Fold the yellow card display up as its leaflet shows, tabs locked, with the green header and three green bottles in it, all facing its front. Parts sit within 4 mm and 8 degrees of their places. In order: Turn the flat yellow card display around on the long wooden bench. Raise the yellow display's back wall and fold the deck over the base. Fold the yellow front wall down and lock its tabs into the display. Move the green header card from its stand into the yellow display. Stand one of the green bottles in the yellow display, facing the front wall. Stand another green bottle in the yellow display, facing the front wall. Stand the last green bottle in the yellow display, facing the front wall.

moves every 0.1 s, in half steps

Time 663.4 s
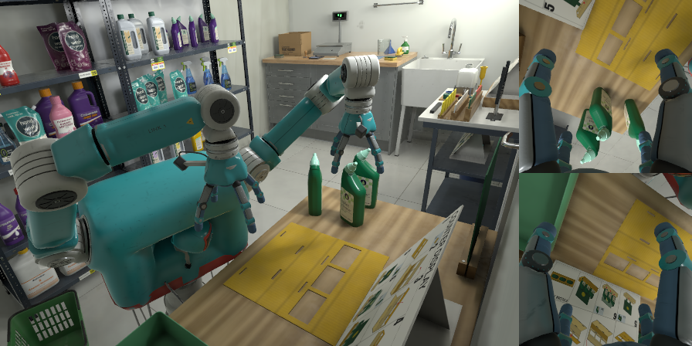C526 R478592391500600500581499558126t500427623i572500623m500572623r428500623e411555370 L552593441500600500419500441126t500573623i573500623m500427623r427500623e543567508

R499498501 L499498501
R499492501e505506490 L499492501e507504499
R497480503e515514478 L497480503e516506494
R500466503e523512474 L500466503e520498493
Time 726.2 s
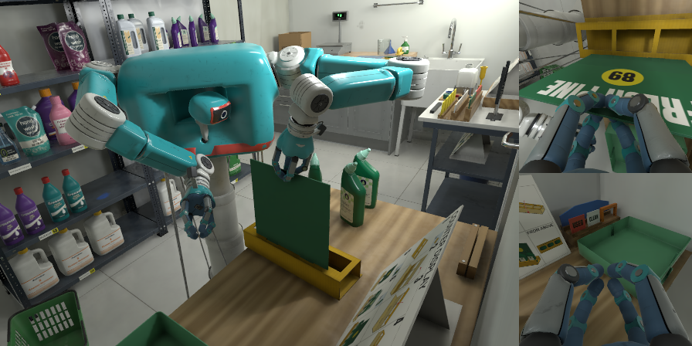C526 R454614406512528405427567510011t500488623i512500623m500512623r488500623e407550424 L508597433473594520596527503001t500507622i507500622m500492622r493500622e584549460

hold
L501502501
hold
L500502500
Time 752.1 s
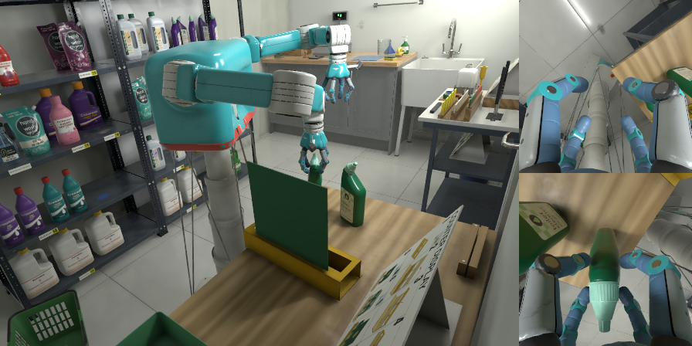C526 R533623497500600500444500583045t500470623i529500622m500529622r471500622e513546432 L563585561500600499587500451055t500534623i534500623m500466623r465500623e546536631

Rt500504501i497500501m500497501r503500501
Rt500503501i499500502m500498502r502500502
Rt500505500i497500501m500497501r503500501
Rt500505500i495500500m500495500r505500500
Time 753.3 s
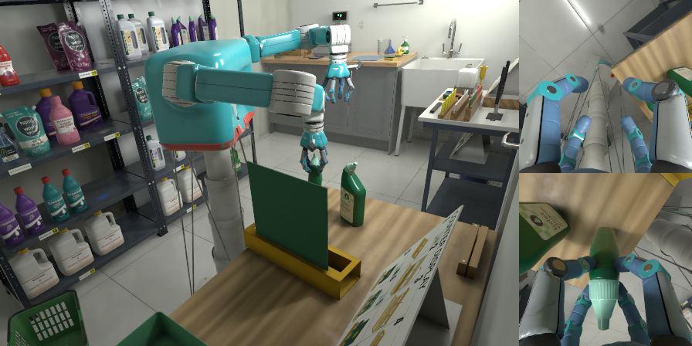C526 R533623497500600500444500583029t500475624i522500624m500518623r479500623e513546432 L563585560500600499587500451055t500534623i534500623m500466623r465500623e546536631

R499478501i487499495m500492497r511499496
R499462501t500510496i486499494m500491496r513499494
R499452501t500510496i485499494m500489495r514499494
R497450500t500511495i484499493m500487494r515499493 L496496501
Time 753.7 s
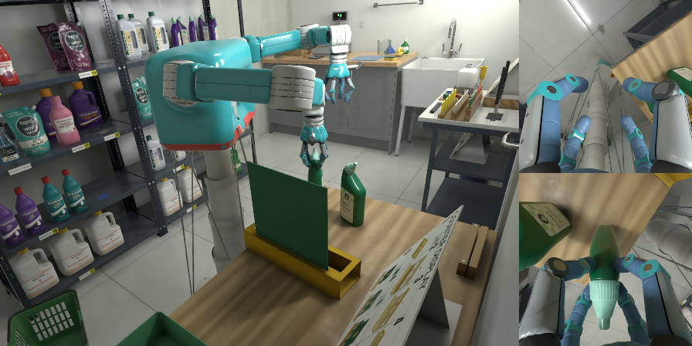C526 R533617497500600500444500583028t500477623i521500623m500518623r480500623e512542432 L563585560500600499587500451055t500534623i534500623m500466623r465500623e546536631

R497458500t500512495i483499492m500486493r517499492
R499474501t500513494i482499491m500485492r518499491
R499488501t500514494i481499491m500484492r519499490
Ri480499490m500483491r520499489
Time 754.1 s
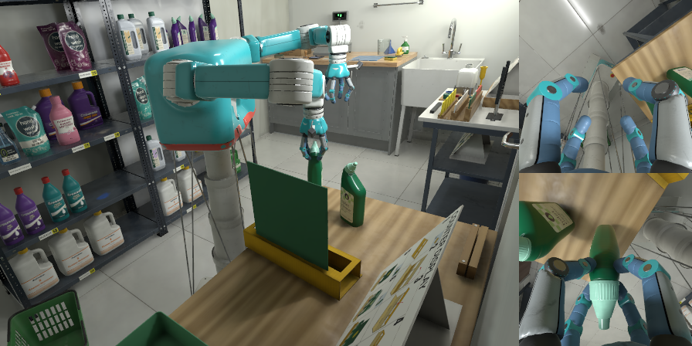C526 R533612497500600500444500583028t500477623i521500623m500518623r480500623e512539431 L563585561500600499587500451055t500534623i534500623m500466623r465500623e546536631

Rt500515493i479499489m500482490r521499488
R499494499t500516492i477499488m500480489r523499487
R499490490500496500500t500517492i476498488r524498487
R500486476500490500500i475498487m500478488r525498486
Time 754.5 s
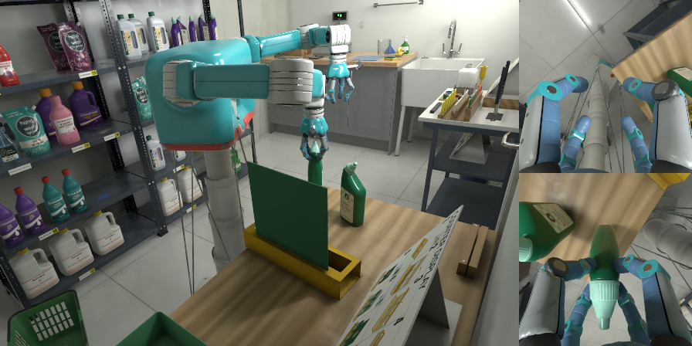C526 R533612497500600500444500583027t500477623i521500623m500518623r480500623e512539430 L563585561500600499587500451055t500534623i534500623m500466623r465500623e546536631

R502480455500480500500t500518491i474498486m500477487r526498485e478482469
R505476437501470501500t500519491i473498485m500476486r527498484e466476456
R509470420501456501500t500520490i472498484m500475485r528498483
R508466407501442501500t500521489i471498482m500474483r529498481
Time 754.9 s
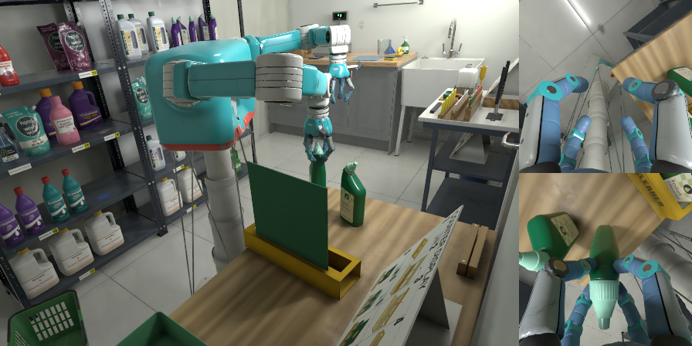C526 R535608483499600500426499567027t500477623i521500623m500518623r480500623e504535421 L563585561500600499587500451055t500534623i534500623m500466623r465500623e546536631

R510464400501436501500i470498482m500473483r530498481
R505466401503432503500t500522488i469498481m500472482r531498480
R497470406503436503500t500523487i468498479m500471480r532498478
R482478411503444500500i467498478m500470479r533498477
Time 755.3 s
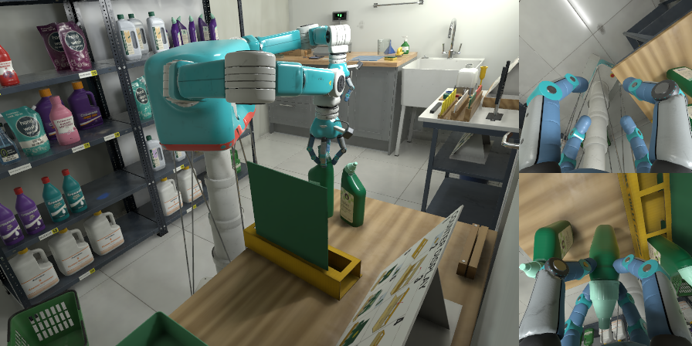C526 R536602461497600501403497525027t500478623i521500623m500518623r480500623e490531409 L563585560500600499587500451055t500534623i534500623m500466623r465500623e546536631

R463486417503454500500t500524486i466498477m500469478r534498476e429484459
R452492425501464501500t500525486i465498476m500468477r535498475e427484464
R450496438501480501500t500525485i464498475m500467476r536498474e434492471
R452500449t500526485i464498474m500467475r537498473e439492477
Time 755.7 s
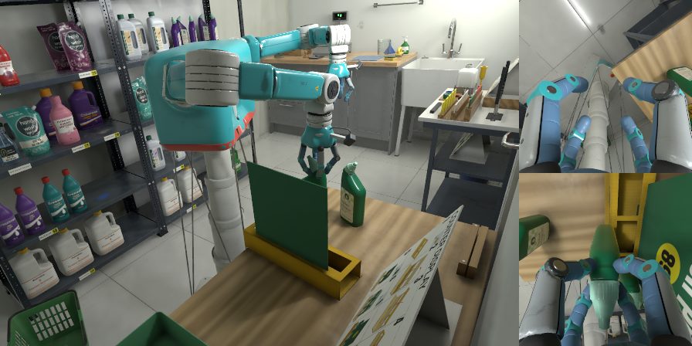C526 R528601446497600502400497499026t500478622i521500623m500518623r480500623e474529400 L563585560500600499587500451055t500534623i534500623m500466623r465500623e546536631

R460498461500498500500t500527484i463498473m500466474r537498472
R469498471i462498472r538498471
R484496485i462498472r538498471
Ri462498472r538498471
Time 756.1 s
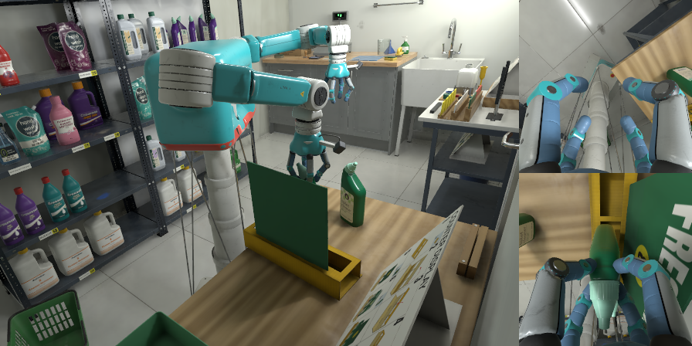C526 R520602438497600502400497498026t500478622i521500623m500518623r480500623e465527398 L563585560500600499587500451055t500534623i534500623m500466623r465500623e546536631

Ri462498472r538498471
Ri462498472r538498471
Ri462498472r538498471
Ri462498472r538498471
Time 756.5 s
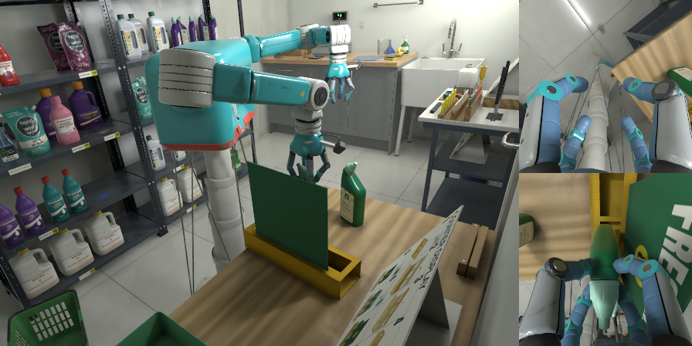C526 R520602438496600502400497498026t500478622i521500623m500518623r480500623e466527398 L563585560500600499587500451055t500534623i534500623m500466623r465500623e546536631

Ri462498472r538498471
Ri462498472r538498471
Ri462498472r538498471
Ri462498472r538498471
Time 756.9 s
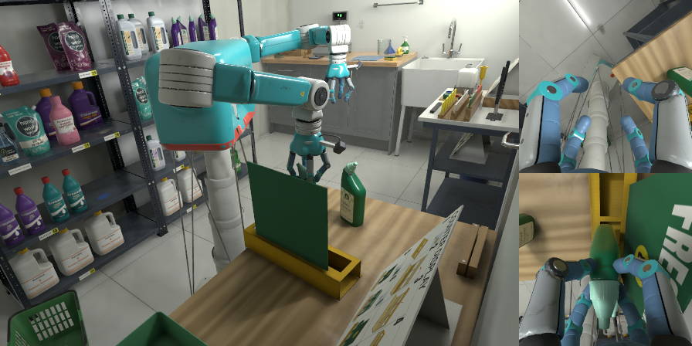C526 R520602438496600502400497498026t500478622i521500623m500518623r480500623e466527398 L563585560500600499587500451055t500534623i534500623m500466623r465500623e546536631

Ri462498472r538498471
Ri462498472r538498471
R492498497i462498472r538498471
R482508489501500501500i462498472r538498471
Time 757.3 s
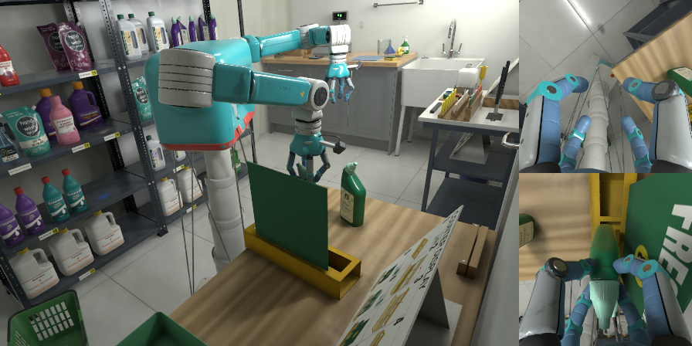C526 R520602438497600502400497498026t500478622i521500623m500518623r480500623e465527398 L563585561500600499587500451055t500534623i534500623m500466623r465500623e546536631

R479520489500502503500i462498472r538498471
R488528495i462498472r538498471
R497534500i462497472r538498471
R500538500i462497472r538498471
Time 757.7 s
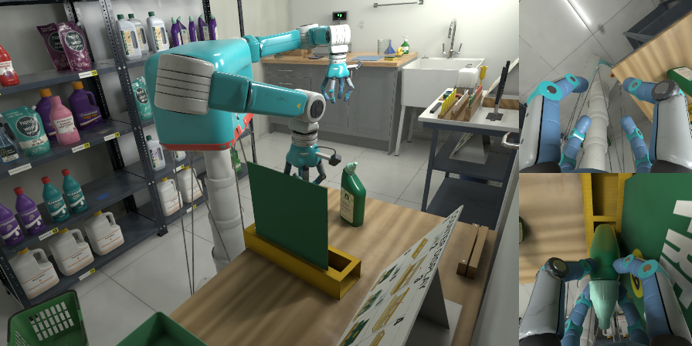C526 R518609436495600501400495498026t500478622i521500623m500518623r480500623e465530397 L563585561500600499587500451055t500534623i534500623m500466623r465500623e546536631

R497540500i462497472r538497471
R496540501i462497472r538497471
R497536500i462497472r538497471
R499528501i462497472r538497471
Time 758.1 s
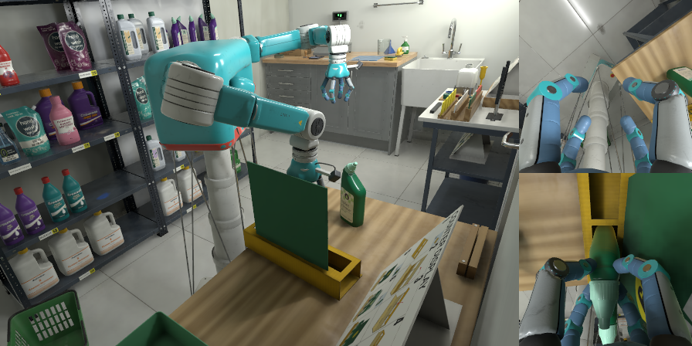C526 R517618436495600501400495498026t500478622i521500623m500518623r480500623e467535397 L563585560500600499587500451055t500534623i534500623m500466623r465500623e546536631

R497516500i462497472r538497470
Ri462497472r538497470
Ri462497472r538497470
Ri462497472r538497470
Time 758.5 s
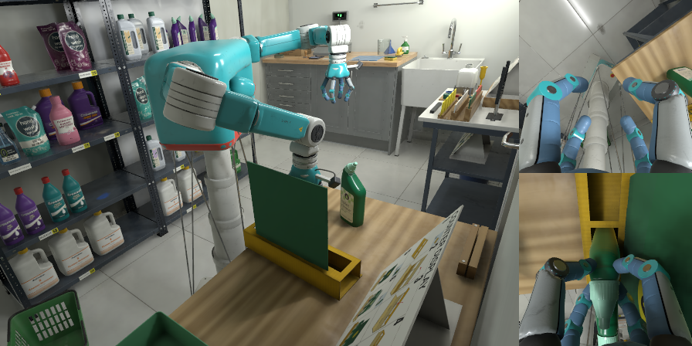C526 R517622436495600501400495498026t500478622i521500623m500518623r480500623e468536397 L563585561500600499587500451055t500534623i534500623m500466623r465500623e546536631

R499494501i462497472r538497470
R499496501i462497472r538497470
R499498501i462497472r538497470
R499500501t500515493i478498489m500480489r522498488
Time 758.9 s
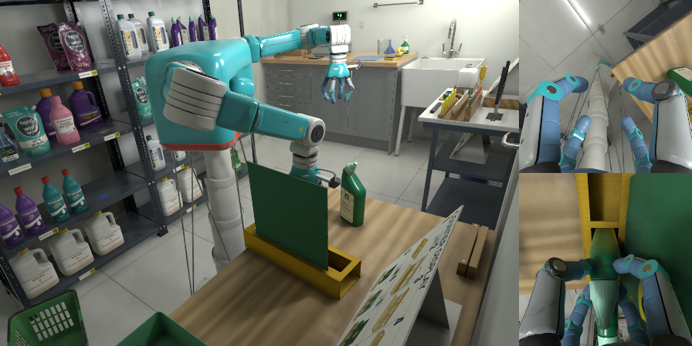C526 R517622436496600501400496498026t500478622i521500623m500518623r480500623e468536397 L563585561500600499587500451055t500534623i534500623m500466623r465500623e546536631

Rt500501500i499500500m500499500r501500500
Rt500499500i501500500m500501500r499500500
Rt500498500i503500500m500503500r497500500
Rt500497499i503500499m500503499r496500499
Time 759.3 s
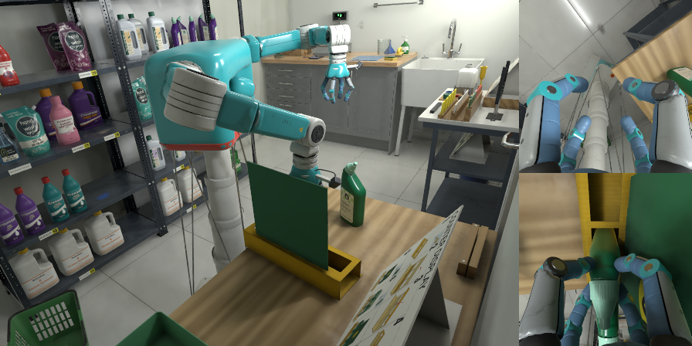C526 R518622436495600501400496498031t500476623i523500623m500520623r478500624e468536397 L563585561500600499587500451055t500534623i534500623m500466623r465500623e546536631

Rt500492500i508500500m500511500r490500500
Rt500487500i513500500m500514500r488500500
Rt500492500i513500499
Rt500497500i507500500m500507500
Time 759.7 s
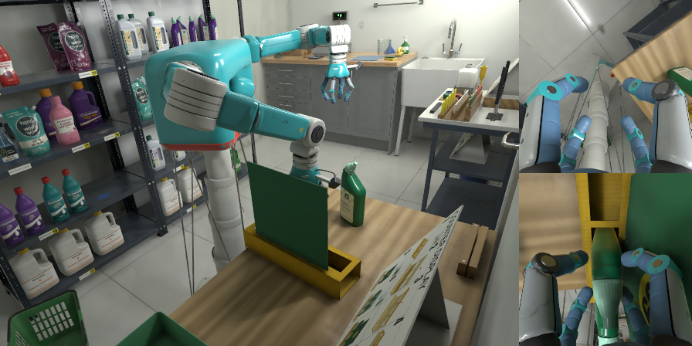C526 R517622436495600501400495498053t500465623i534500623m500532623r468500623e468536397 L563585561500600499587500451055t500534623i534500623m500466623r465500623e546536631

Ri501500500
R497482500
R497452500i498500500
R497420503500502500500t500492500i507500500m500509500r491500500
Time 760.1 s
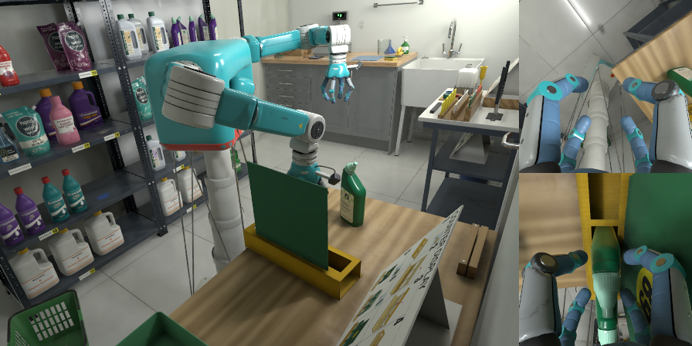C526 R517618436495600502400495498055t500465623i535500623m500534623r466500623e467534397 L563585561500600499587500451055t500534623i534500623m500466623r465500623e546536631

R497398503500508500500e473450500
R504394507500524500500i507500500
R515404514497546500500
R529418523497562500500
